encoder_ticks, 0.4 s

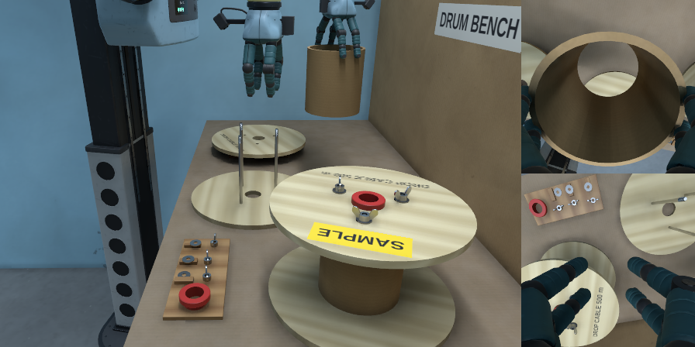R joints -17 124 10 123 -66 65 126, 388 -317 1143, 0 0 -100, 0 100 0, 38, tips 19 -27 131, 19 27 131, -19 27 131, -19 -27 131. L joints 90 13 -81 76 -92 99 1, 507 13 1169, 0 0 -100, 46 -89 0, 112, tips 19 76 125, 19 -77 124, -19 -77 124, -19 77 124. Torso joints 851. Base. Camera 539 -1079 1299, -18 90 -40, 98 20 0
1857,3463,2158,3452,1296,2787,3483,38,19,-27,131,19,27,131,-19,27,131,-19,-27,131,3075,2194,1126,2916,1000,3174,2055,112,19,76,125,19,-77,124,-19,-77,124,-19,77,124,851,0,0,2048

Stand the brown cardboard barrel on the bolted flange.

1858,3462,2159,3453,1296,2787,3484,38,19,-27,131,19,27,131,-19,27,131,-19,-27,131,3085,2015,1119,2826,1001,3164,2143,112,19,59,132,19,-61,130,-19,-53,134,-19,62,131,851,0,0,2048
